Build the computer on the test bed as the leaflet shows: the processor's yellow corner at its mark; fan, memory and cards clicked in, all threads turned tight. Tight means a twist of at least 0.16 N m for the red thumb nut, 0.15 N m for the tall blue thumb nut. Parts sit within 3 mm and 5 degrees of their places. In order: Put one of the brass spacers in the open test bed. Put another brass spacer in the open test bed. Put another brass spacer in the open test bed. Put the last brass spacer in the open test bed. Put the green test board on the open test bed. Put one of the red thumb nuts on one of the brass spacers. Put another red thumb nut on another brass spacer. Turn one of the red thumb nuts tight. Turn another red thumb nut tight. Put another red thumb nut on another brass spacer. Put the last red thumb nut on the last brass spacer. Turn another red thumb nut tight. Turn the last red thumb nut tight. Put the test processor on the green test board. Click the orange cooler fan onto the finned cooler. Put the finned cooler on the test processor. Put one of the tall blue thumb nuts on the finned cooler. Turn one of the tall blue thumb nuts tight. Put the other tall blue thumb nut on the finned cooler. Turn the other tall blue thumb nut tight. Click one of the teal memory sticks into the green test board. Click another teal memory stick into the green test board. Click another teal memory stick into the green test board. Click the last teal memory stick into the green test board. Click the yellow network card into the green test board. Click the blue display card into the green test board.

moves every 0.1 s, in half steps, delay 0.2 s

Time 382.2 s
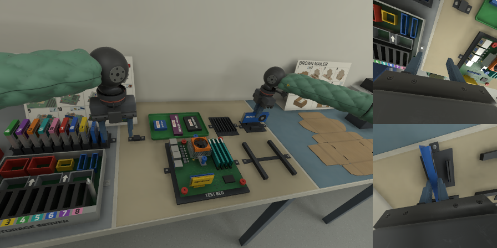C539 R608629437500600500523500403014e705568354 L461602350500600500594500534060e379539253

R494428490
R487410482
R474406468
R462418453e484472512
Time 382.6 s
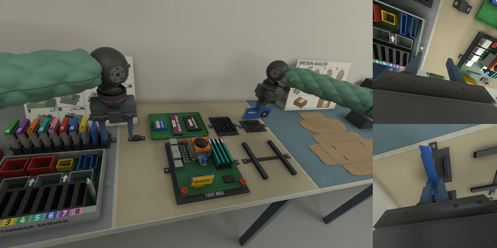C539 R608619435500600500523500403014e705565354 L461602350500600500594500534060e379539253

R445432432e482476513
R433444417e478480516
R426464409e474490518
R424476405
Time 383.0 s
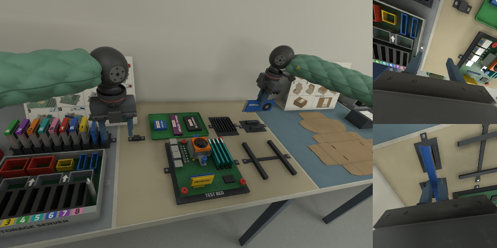C539 R599603424500600501523501403014e705559355 L461602350500600500594500534060e379538253

R421486401
R419492400
R421496401
R421498401e449502532
